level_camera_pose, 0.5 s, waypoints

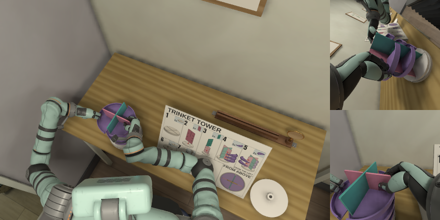R -236 1017 463, -61 63 47, 55 -9 83, 0, tips 13 34 103, 20 45 105, 4 45 105. L -380 1049 510, 28 92 28, -96 25 15, 0, tips 13 -35 105, 21 -45 105, 7 -45 106. Base. Camera 1222, -6 89 45, 100 6 0
R441754366439563547555491583000t500500500i500500500m500500500 L405762377528592528404525515000t500500500i500500500m500500500 B500500500

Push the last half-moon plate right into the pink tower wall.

R441755366439564547555492583000t501526486i496485492m500487492 L408762376531591527405528515000t503469483i496513494m496516490
